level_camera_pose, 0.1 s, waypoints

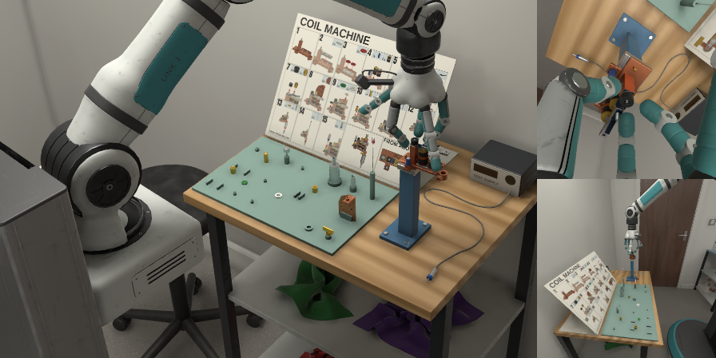R 216 922 1369, 0 100 0, 88 0 48, 29, tips 0 -22 146, 113 -37 129, 13 18 146, -13 18 147, -112 -36 130. Base. Camera 1162, -4 59 81, 100 6 0
R554731592500600500588500548029t500500500i500500500m500500500r500500500l500500500 B500500500

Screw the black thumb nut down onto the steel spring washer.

R554731592500600500589500545029m501500500l500500499
